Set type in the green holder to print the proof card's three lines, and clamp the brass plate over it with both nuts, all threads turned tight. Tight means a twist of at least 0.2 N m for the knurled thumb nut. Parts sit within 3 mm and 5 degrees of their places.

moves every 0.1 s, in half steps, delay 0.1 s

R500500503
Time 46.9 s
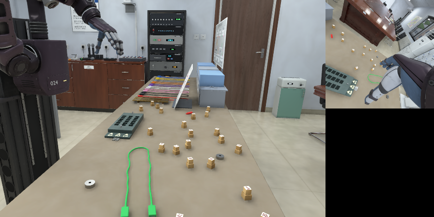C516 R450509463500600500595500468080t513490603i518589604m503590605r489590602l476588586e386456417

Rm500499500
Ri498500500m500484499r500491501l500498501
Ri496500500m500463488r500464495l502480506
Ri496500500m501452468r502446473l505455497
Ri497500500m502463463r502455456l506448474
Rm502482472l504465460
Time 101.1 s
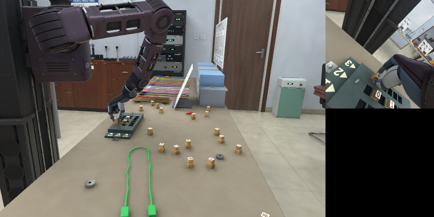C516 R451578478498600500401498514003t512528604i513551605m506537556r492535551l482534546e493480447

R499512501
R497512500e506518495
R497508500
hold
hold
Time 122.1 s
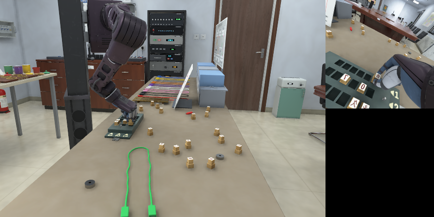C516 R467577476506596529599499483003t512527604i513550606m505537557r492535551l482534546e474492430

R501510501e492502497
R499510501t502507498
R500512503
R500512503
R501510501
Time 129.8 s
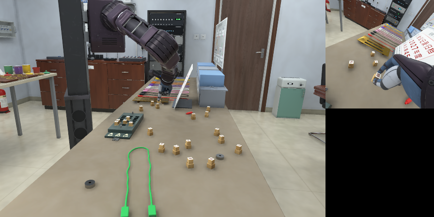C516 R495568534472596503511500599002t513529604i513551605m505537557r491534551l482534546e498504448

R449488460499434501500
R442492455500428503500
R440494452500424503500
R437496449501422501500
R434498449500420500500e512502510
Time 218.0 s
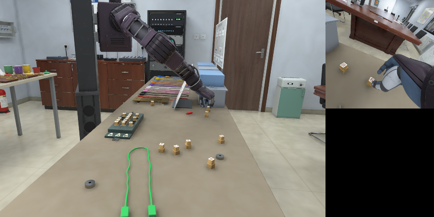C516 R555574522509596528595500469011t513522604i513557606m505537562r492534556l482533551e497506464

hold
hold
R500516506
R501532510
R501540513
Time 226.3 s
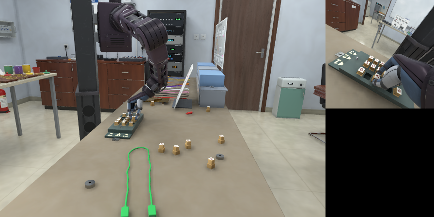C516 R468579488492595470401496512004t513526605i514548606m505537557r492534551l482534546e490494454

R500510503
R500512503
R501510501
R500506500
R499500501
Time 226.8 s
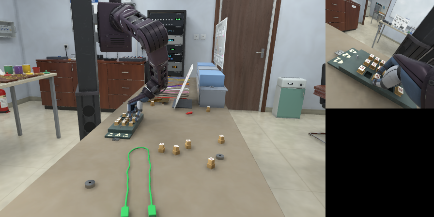C516 R468581488492595470401495512003t513526605i514549606m505537557r492534551l482534546e490495455

hold
hold
hold
Rt501508498
R501500501
Rt501507498i500495498
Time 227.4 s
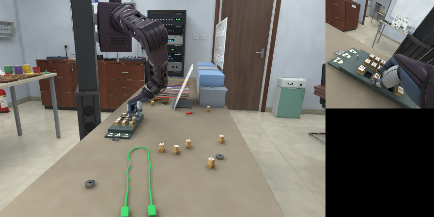C516 R468581488492595470401496512003t513526605i514549606m505537557r492534551l482534546e490495455

Rt500503499i500498499
Rt500499500i500501500
Rt500496500i500502500
Rt500494500i500504500
Rt500492500i500508499m500500502r500500502l500500501
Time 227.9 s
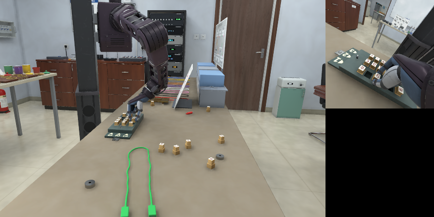C516 R468581488492595470401496512005t513526605i513551606m505537557r492534551l482534546e490495455

Rt499494499i499506499m500499503r500499502
Ri499503499m500500504r500499504
R499498501t499502500m500499503r500499502l500500501
R499484501m500500502r500500502l500500501
R500466503t500504500l501499503
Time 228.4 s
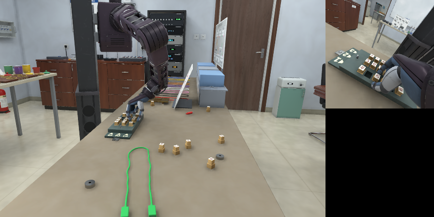C516 R468581488492595470401495512014t512519604i513555605m505536561r492533554l482534547e490495455

R528452518509504498500m500501501
R561448539519510496500r500500501l500500501
R592456559526514495500l500499501
R609470568527514494500
R617482574527512494500
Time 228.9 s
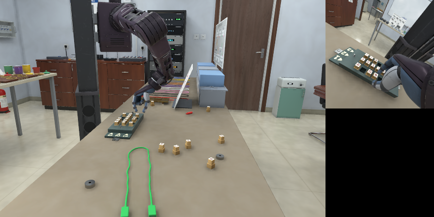C516 R477571494493598480402496517011t513523604i512557605m505537562r492533555l482533549e489489453

R622488576526512493500
R620490577526512493500
R617492577524512491500e555514542
R617494577524510491500e559506546
R619496575523510490500e563502553
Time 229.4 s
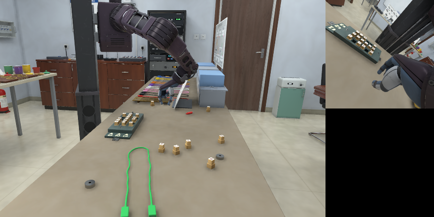C516 R506568512497600502404497526011t513523604i512557605m505537562r492533555l482532550e500493460

R619500575523512490500e556512557
R619502575523512490500e550520560
R616502575525512488500e546526564
R614504577525512488500e543528570
R612508574525512488500e541530577
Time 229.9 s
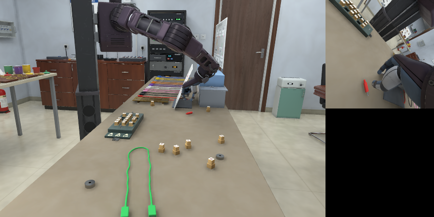C516 R535567530506598521406498534011t513523604i512557605m505537562r492533555l482532550e513497474

R608514572523512487500e538532582
R594522560523512487500e528532578
R572528548520512487500
R541530527513508491500
R517528512506504495500
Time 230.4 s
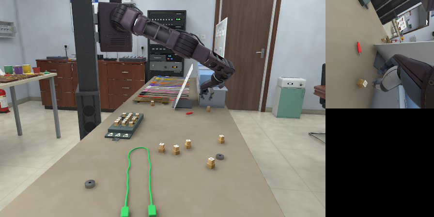C516 R560571546517591538410499543011t513523604i512557605m505537562r492533555l482532550e522504493

R501520501
hold
hold
hold
hold
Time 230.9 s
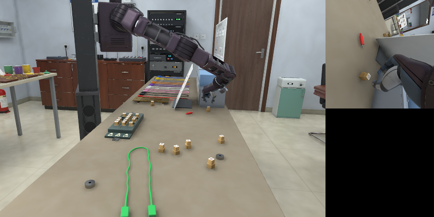C516 R562575548520589540410500544011t513523604i512557605m505537562r492533555l482532550e522507497

hold
R496500501
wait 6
R497516500
R499532499501500499500
R497540500
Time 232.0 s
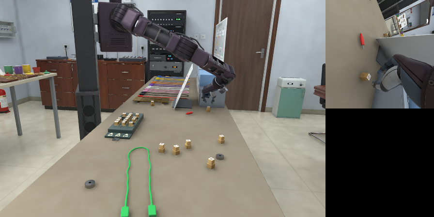C516 R562576548520589540410500545011t513523604i512557605m505537562r492533555l482532550e522507497

R499532501
R497524500
R499516499
R497510500
hold
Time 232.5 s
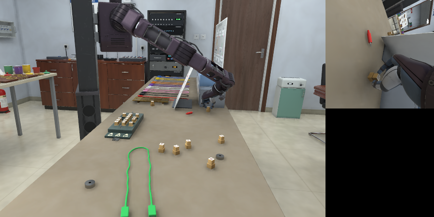C516 R562583547520589541410500544011t513523604i512557605m505537562r492533555l482532550e521511502

hold
R499498501
hold
Rt500504500i500496500
hold
Rt500504500
Rt500504500i501496500
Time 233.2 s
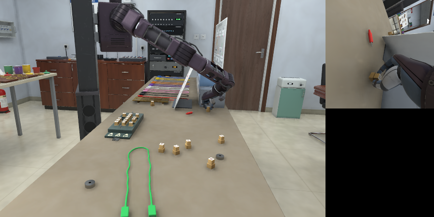C516 R562584547520589541410500544007t513525604i513554605m505537562r492533555l482532550e521512502

Rt500504500i501496500
Rt500504500i501496500
Rt500502499i500498499
Rt500504498i500495498m500500498r500500498l500500498
R499490501m500500497
R499472501t501506499i501494499r500500497l501500498
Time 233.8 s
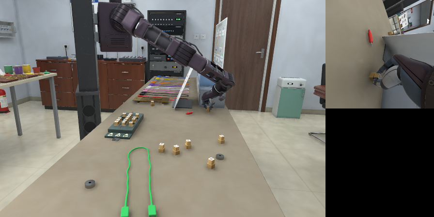C516 R562584547520589541410500545003t513528604i513551605m505537562r492533555l482532550e521512502

R492446497m500500497l501500498
R476422489500496500500m500500497r500500498e494456426
R447422472500492500500r500501498e481450403
R413442455500490500500e463454390
R385466440501488501500e444464386
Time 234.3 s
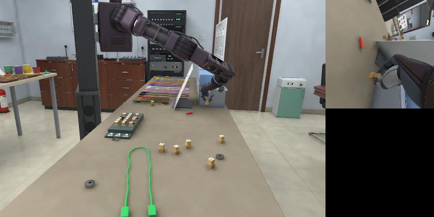C516 R558571545520589541410500543003t513528605i513551606m506537557r492533552l483532547e520504489

R371480434500488503500r499501499l500501499e433468393
R368486431501486504500e429466402
R367492432501486504500e428462414
R368494431503486503500
R367496432500488503500
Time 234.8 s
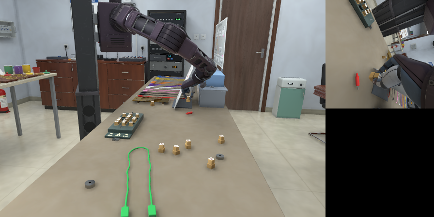C516 R529566530515589543406500534003t513528605i513551606m506537557r491535550l482533546e505496465

R367498430500488503500
R365502431500488503500
R368504431501488501500
R370506433500486503500
R372510433500486503500
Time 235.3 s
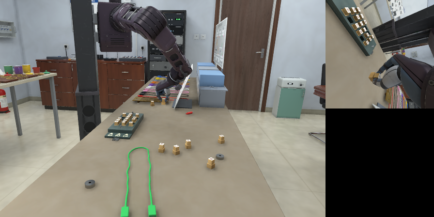C516 R498566514510589544403499525003t513528605i513551606m506537557r491535550l482533546e487484451

R375514436500486503500
R395526445500488503500
R424542462500490503500
R458550479
R483542491499496501500
